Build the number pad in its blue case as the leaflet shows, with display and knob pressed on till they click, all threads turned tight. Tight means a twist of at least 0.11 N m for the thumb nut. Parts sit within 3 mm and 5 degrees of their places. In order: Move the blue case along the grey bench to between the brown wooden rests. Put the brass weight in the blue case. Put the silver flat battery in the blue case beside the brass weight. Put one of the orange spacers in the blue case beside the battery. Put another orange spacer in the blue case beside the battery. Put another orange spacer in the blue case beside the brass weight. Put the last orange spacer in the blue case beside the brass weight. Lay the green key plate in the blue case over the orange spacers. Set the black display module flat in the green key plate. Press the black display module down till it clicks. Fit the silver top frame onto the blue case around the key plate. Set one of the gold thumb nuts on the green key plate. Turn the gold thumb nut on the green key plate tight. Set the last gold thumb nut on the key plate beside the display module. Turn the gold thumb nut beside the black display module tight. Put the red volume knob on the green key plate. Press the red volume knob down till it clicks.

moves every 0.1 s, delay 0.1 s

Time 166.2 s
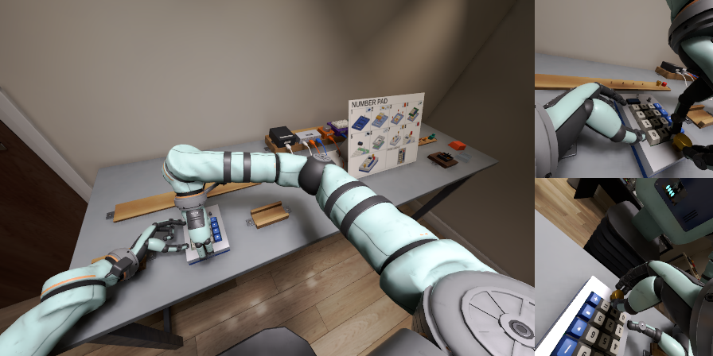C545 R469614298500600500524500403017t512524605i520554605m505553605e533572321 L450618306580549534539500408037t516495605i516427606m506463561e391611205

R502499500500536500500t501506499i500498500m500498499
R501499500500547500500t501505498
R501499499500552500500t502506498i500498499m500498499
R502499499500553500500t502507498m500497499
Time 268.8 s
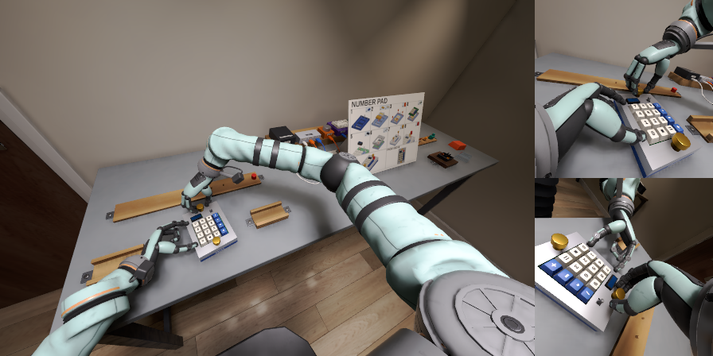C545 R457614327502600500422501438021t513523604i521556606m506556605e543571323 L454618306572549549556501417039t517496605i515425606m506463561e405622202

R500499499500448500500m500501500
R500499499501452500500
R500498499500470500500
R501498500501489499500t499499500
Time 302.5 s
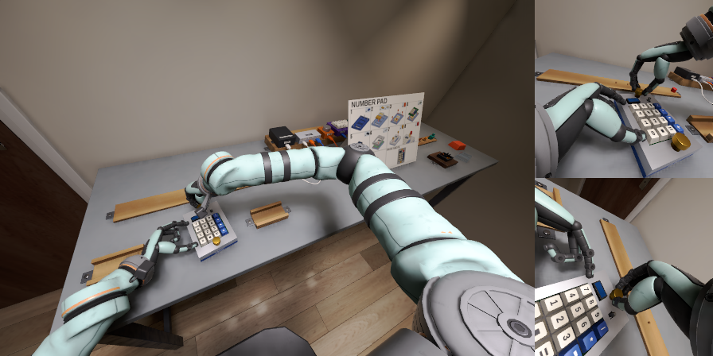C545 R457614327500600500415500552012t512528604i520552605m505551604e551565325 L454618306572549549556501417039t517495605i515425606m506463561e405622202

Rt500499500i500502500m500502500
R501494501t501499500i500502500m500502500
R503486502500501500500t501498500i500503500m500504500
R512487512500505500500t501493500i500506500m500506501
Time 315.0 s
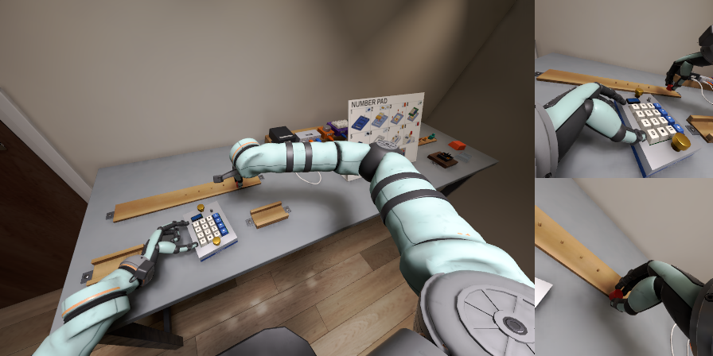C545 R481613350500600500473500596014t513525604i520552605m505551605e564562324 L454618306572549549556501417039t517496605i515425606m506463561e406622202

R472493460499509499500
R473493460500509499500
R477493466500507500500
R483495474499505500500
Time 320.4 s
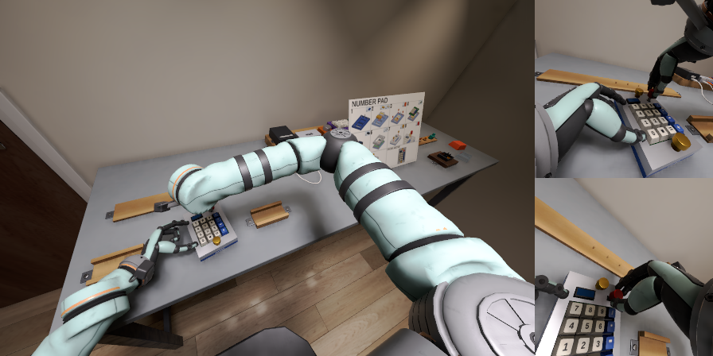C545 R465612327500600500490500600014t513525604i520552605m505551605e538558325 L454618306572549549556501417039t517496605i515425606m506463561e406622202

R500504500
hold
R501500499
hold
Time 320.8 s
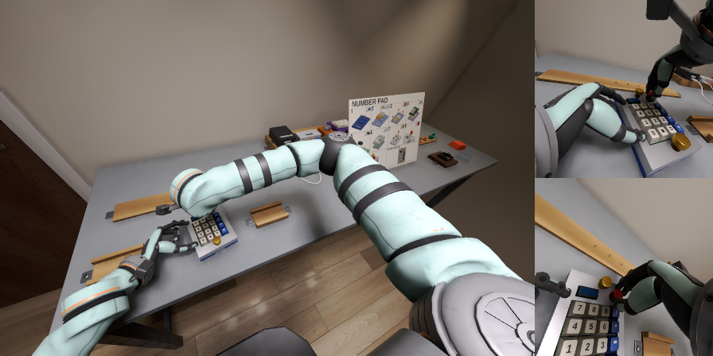C545 R465614327500600500490500600014t513525604i520552605m505551605e538559325 L454618306572549549556501417039t517496605i515425606m506463561e406622202

hold
R500499500
hold
hold
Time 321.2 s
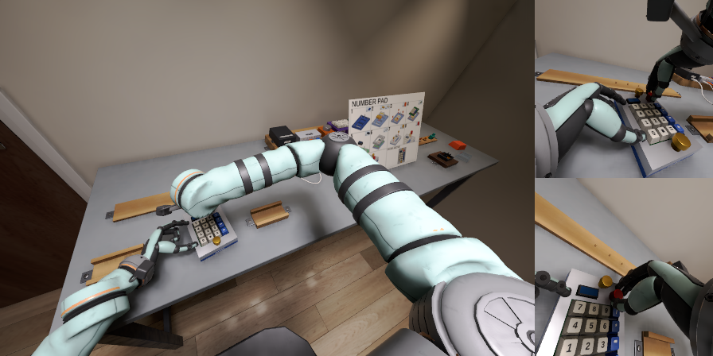C545 R465614327500600500490500600014t513525604i520552605m505551605e538559325 L454618306572549549556501417039t517496605i515425606m506463561e406622202

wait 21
Rt500504499i500498500m500499500
Rt500502500i500499500
Rt500499500i500501500m500501500
hold
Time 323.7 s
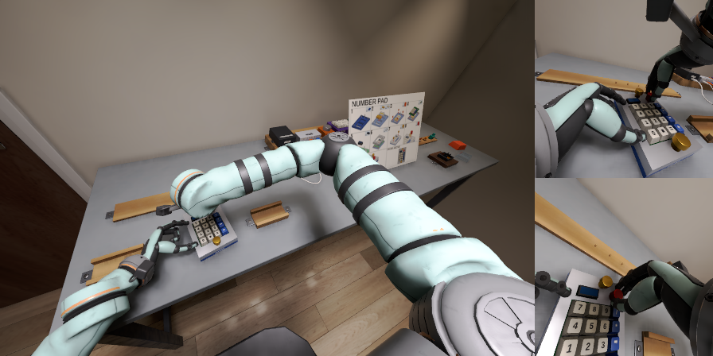C545 R465614327500600500490500600014t513525604i520552606m505551605e538559325 L454618306572549549556501417039t517496605i515425606m506463561e406622202

Rt500498500i500502500m500502500
Rt500497500i500503500m500503500
Rt500496500i500503500m500504500
Rt500498500i500504500m500504500
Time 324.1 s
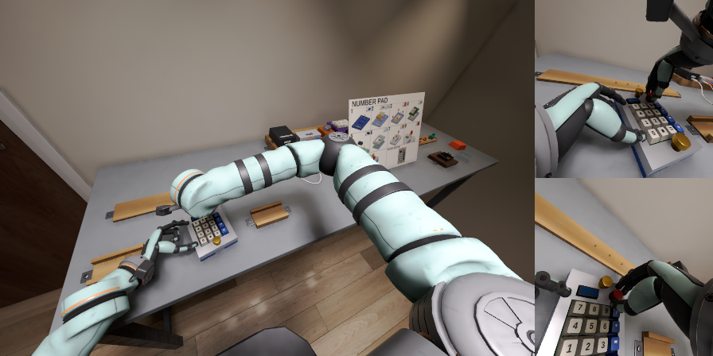C545 R465614327500600500490500600019t512522604i520555606m505554605e538559325 L454618306572549549556501417039t517496605i515425606m506463561e406622202

Rm500503500
hold
hold
R500494500
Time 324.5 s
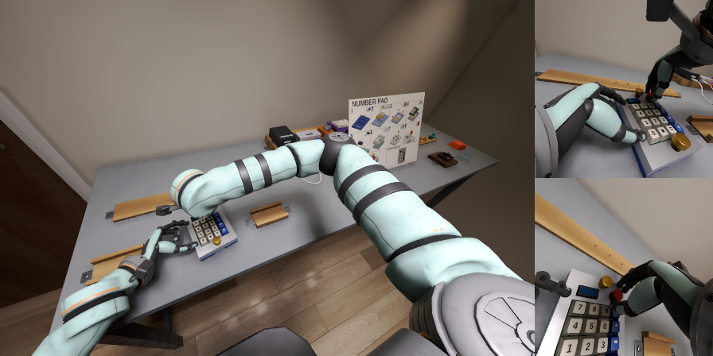C545 R465614327500600500490500600024t512521604i520558606m505557605e538559325 L454618306572549549556501417039t517496605i515425606m506463561e406622202

R501488499
R503488495
R505491490
R505496489
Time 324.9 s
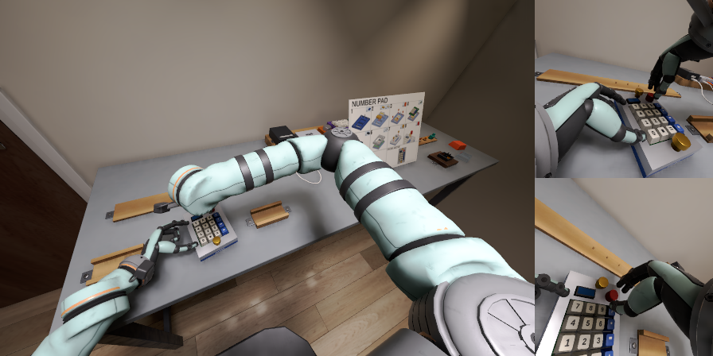C545 R466610324500600500490500600024t512521604i520558606m505557605e538556325 L454618306572549549556501417039t517496605i515425606m506463561e406622202

R504501491
R503501494
hold
hold
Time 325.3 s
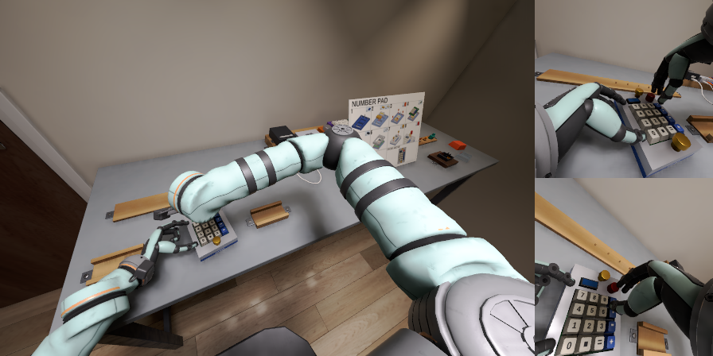C545 R467610322500600500490500600024t512521604i520558606m505557605e538555325 L454618306572549549556501417039t517496605i515425606m506463561e406622202

hold
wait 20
R500501499499501499500
R500503499
R500504499
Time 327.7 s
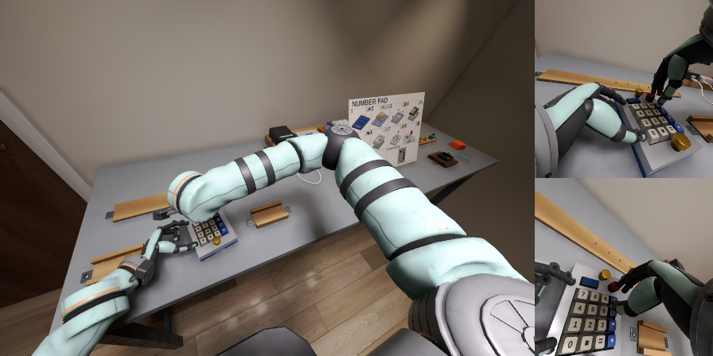C545 R467611322501600499491501600024t512521604i520558606m505557605e538555325 L454618306572549549556501417039t517496605i515425606m506463561e406622202

R500505499
R500507499
R501509499
R501511499
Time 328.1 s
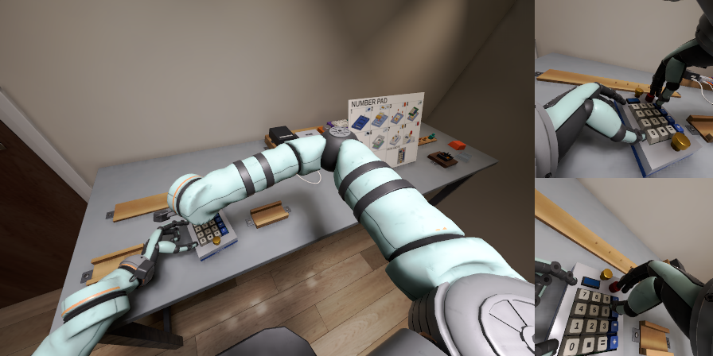C545 R466612322500600501491499600023t512521604i520556605m505557605e537557325 L454618306572549549556501417038t517495605i515424606m506463561e405622203

R501513499
hold
R501511498i501504502
R501505498
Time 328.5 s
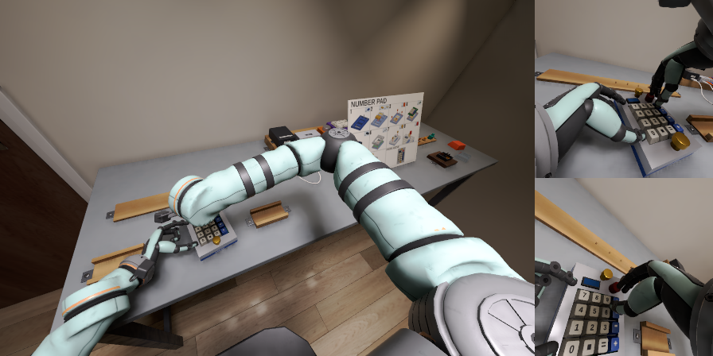C545 R466613323499600502491498600023t512521604i519555604m505557605e537557325 L454618306572549549556501417038t517495605i515424606m506463561e405622203

R501499499i501505502
R501493499
R501487499
R501487499i500499500
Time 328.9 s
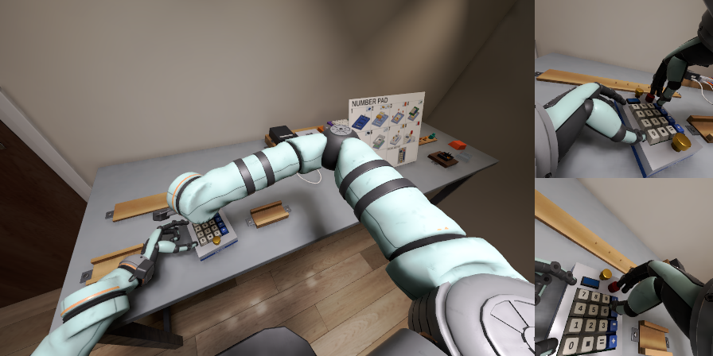C545 R467611322501600500491501600025t512521604i520560606m505557605e538555325 L454618306572549549556501417039t517496605i516425606m506463561e406622202

R500491499500500500500
R500495500
R500497500
hold
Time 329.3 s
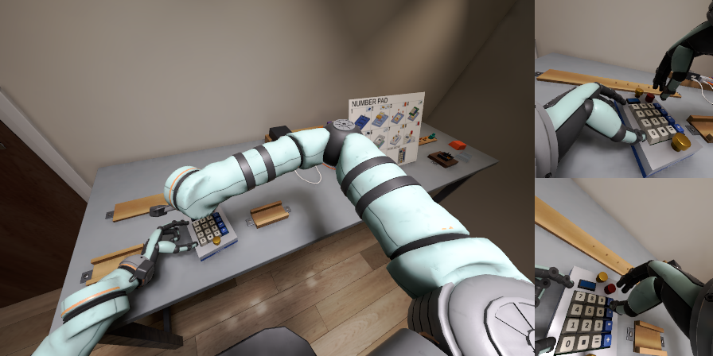C545 R467608322501600500491501600024t512521604i520558606m505557605e538552325 L454618306572549549556501417039t517496605i515425606m506463561e406622202

R501498500
hold
hold
R500499499
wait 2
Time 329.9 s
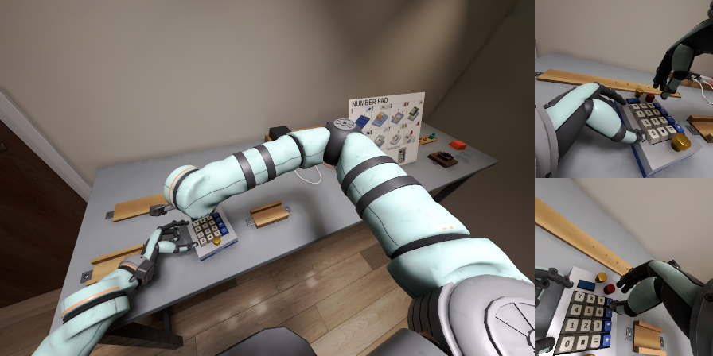C545 R467607322501600499491501600024t512521604i520558606m505557605e538552325 L454618306572549549556501417039t517496605i515425606m506463561e406622202

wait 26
R502489500500500501500t500498500i500501500m500502500 L500502500i498500500
R505480501499500504500t500493500i500507500m500508500e512494501 L500501500t496500500e497497502
R519479504498499513500t500487500i500512500m500513500e539504503 L501498500t496502500i498498500m500500501
R534482507497499522500t500483500i500516499m500517500 L501495499t496503499i498497499
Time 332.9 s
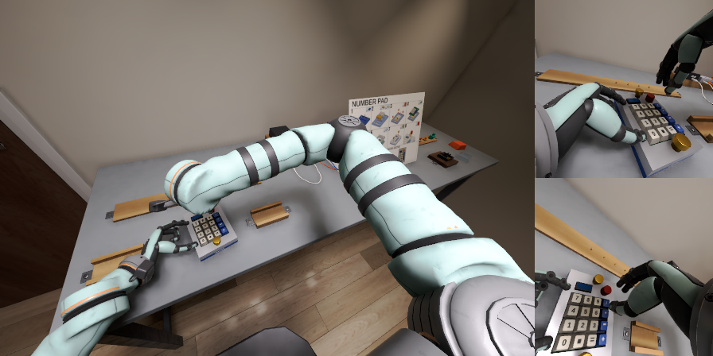C545 R469602322495600498491501600032t512517605i520562606m505562605e547551326 L455618306572550549556500417039t516496605i515425606m506463561e405622203

R542485509497499527500t500483500i500517499m500517500 L501488499i498497499
R544487509497498529500 L498479498499499501500
R543488508497498529500 L485470494498498503500
R541489507497499528500 L472463490496498505500t500501500
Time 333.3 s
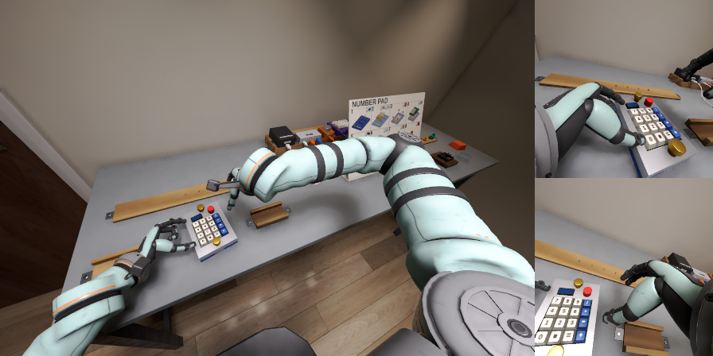C545 R483597325461592494489502599066t512501605i520579605m505579606e575557321 L454613305571551549557500418043t513498604i513422605m506463562e404621204

R536491506497499525500 L464462488495497506500
R529493505498498520500 L461464487495496507500e463465503
R519495504499498514500 L468471489496497506500e468467500
R511497502499499508500 L476478492497498504500
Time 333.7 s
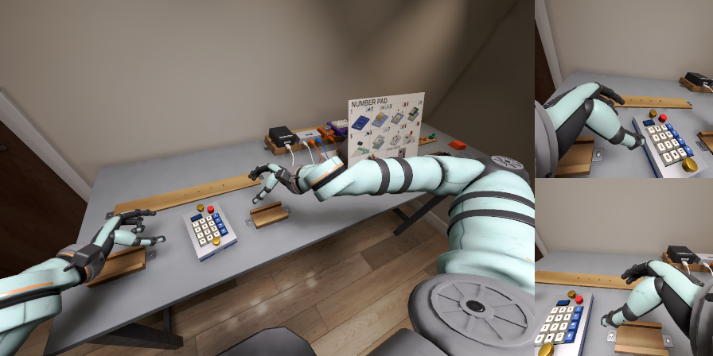C545 R497592329430571489486501599070t512498605i520581605m505581605e605554304 L439598301564560548560500420044t513500604i513422605m506463562e389609206

R505498501499500504500 L485486495498498502500
R502498500500500502500 L492492497
R502498499500500501500 L496495498500500501500
L498497498500500501500
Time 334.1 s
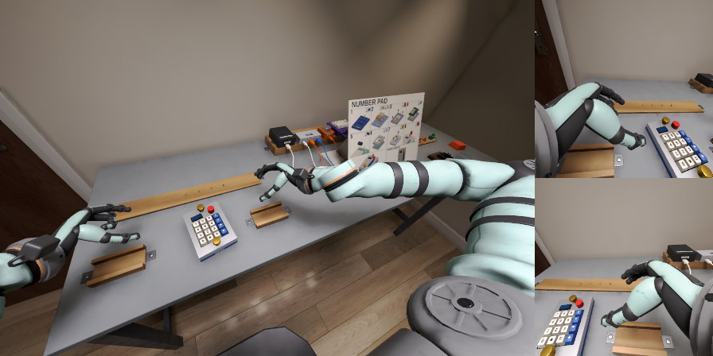C545 R500591329425565488485500599070t512498605i520581605m505581605e609551299 L431592299560564548562499422044t513500604i513422605m506463562e383601205

L499498499
hold
L500499499
hold
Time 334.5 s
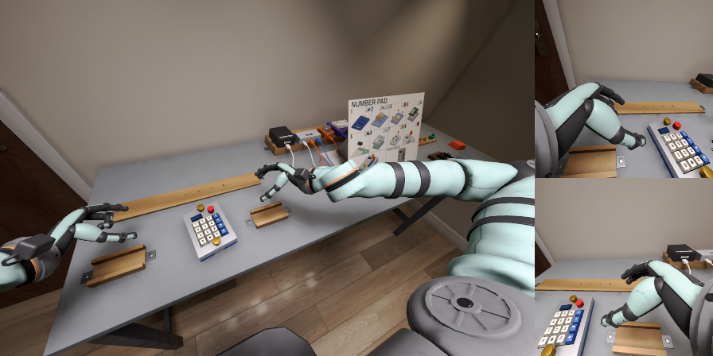C545 R501591329425565488485501599070t512498605i520581605m505581605e609551299 L431591299560564548562500422044t513500604i513422605m506463562e382600206

R500499499
hold
hold
hold
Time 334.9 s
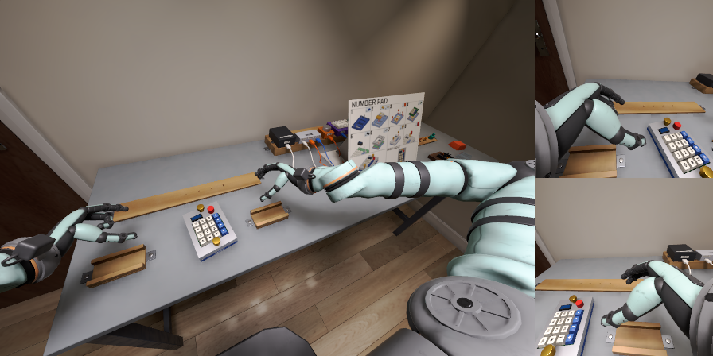C545 R501591329425565488485501599070t512498605i520581605m505581605e609551299 L431591298560564548562500422044t513500604i513422605m506463562e382600205

hold
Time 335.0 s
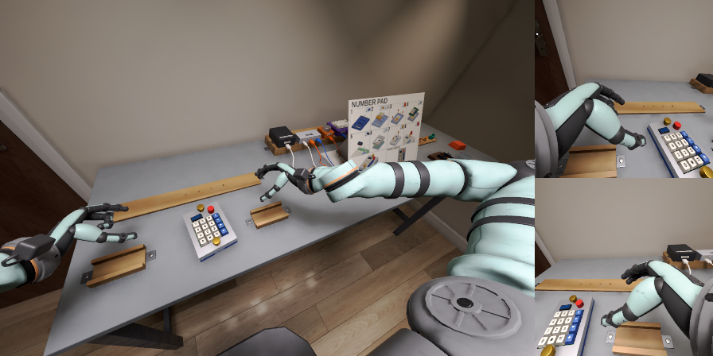C545 R501591329425565488485501599070t512498605i520581605m505581605e609551299 L431591298560564548562500422044t513500604i513422605m506463562e382600205

R500498498
hold
hold
R500499499
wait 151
done
